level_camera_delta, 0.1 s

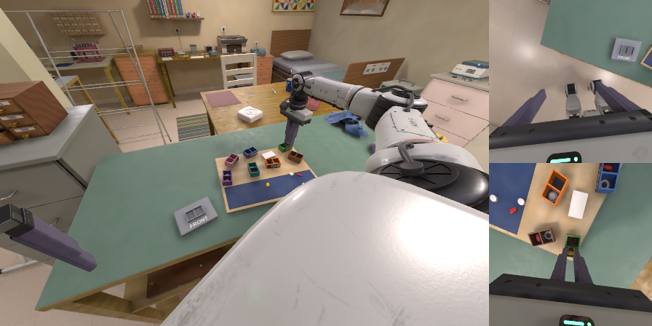R 206 443 617, 1 100 0, -52 0 85, 16. L -280 270 24, 0 100 0, 66 0 75, 128. Base. Head -48 43. Camera 495, 0 68 73, 100 0 0

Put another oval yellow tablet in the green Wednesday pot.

R500500500500500500515 B500500500 E500500
